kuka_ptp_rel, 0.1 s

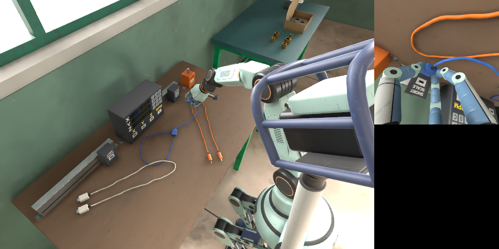R joints 26 16 100 41 29 -147, 562 -200 44, 53 2 -85, -2 100 0, 12, tips 0 -33 145, 3 1 145, -6 0 147. Torso joints 101. Base. Camera 92 557 885, 35 -55 -76, -84 -55 1

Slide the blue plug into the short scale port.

PTP_REL {A1 0.25, A2 0.61, A3 -0.50, A4 1.33, A5 0.10, A6 -1.90}
GRIP(31.6)
